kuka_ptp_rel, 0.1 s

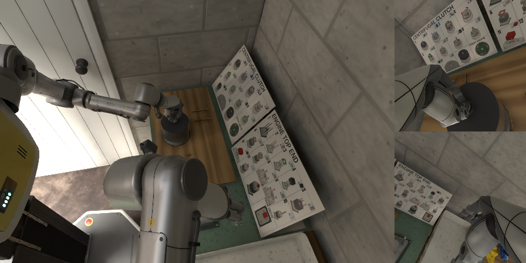R joints 78 53 -53 118 -118 96 -105, 553 -97 502, 0 0 -100, 100 0 0, 104, tips 9 -10 133, 25 112 135, 7 113 135, -11 113 131. L joints -9 35 -13 114 2 -73 54, 477 448 142, -1 1 -100, -87 -50 0, 3, tips 16 -36 134, 19 -63 136, 7 -47 74, -11 -43 66. Torso joints 923. Base. Camera 511 -262 1041, 6 57 -82, 100 -7 2

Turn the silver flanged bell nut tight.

R: PTP_REL {A1 -0.01, A2 -0.02, A3 -0.02, A4 -0.07, A5 -0.02, A6 -0.04, A7 -0.05}
L: PTP_REL {A1 0.06, A2 6.39, A3 -2.08, A4 -0.62, A5 9.43, A6 8.01, A7 -9.49}
L: GRIP(0.6)
L: SET_ring({ring_x 0.0, ring_y -0.9, ring_z -1.1})
